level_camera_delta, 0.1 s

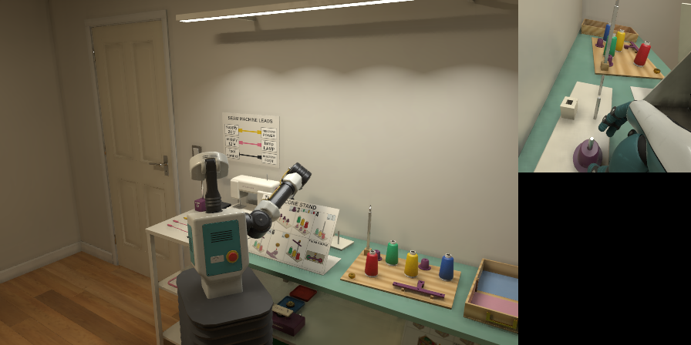R 251 838 2026, 36 90 24, 57 -1 -82, 47, tips 15 16 125, 24 77 126, 6 77 125, -10 41 65, -22 39 59. Base. Camera 912, 0 26 97, 100 2 0

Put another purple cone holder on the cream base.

R496456511499490499499t500499500i500501500m500501500r500499501l500500500 B500500500
